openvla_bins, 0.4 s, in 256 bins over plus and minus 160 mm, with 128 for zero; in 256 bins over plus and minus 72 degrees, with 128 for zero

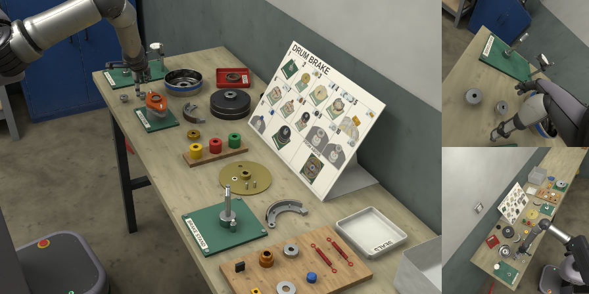R -275 -209 1727, 0 81 59, 10 -58 81, 81, tips 13 -10 103, 20 89 104, 5 84 105, -8 34 56. Base. Camera 898, 0 -81 -59

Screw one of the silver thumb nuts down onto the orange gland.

128 130 130 128 128 127 212 128 136 129 128 117 129 128 120 128 128 128 128 128 128 128
